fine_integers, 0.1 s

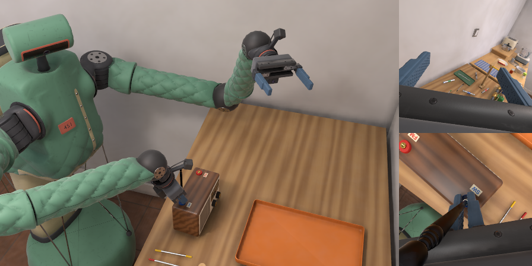R 695 -131 141, 22 38 -90, 86 -51 0, 8. L 937 31 535, 72 -69 -7, -68 -73 7, 110. Base. Camera 1189 -929 1171, -37 68 -63, 88 47 0
69480,-13130,14084,-24855,-14129,-5728,842,93719,3102,53546,18545,-6632,16748,11000,0,0,0

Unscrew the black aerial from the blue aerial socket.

69574,-13149,14025,-21791,-17715,-5010,0,93702,3129,53556,18543,-6621,16739,11000,0,-7,-4
